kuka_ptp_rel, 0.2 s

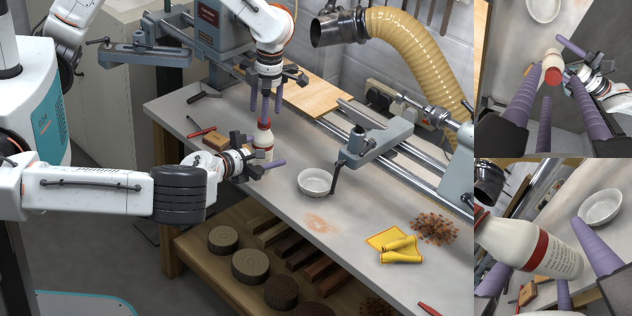R joints 95 6 56 102 -28 58 -73, 616 243 107, 69 68 -24, 70 -71 0, 81. L joints 154 10 8 101 2 -64 -152, 597 241 238, 0 0 -100, -3 -100 0, 56. Torso joints 713. Camera 589 -1124 1182, -3 78 -63, 100 7 3

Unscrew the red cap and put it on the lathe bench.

R: PTP_REL {A1 0.10, A2 -0.02, A3 0.02, A4 0.08, A5 0.10, A6 0.05, A7 -0.06}
R: GRIP(75.6)
L: PTP_REL {A1 -1.34, A2 1.56, A3 1.29, A4 0.58, A5 -3.54, A6 1.43, A7 1.37}
L: GRIP(50.2)
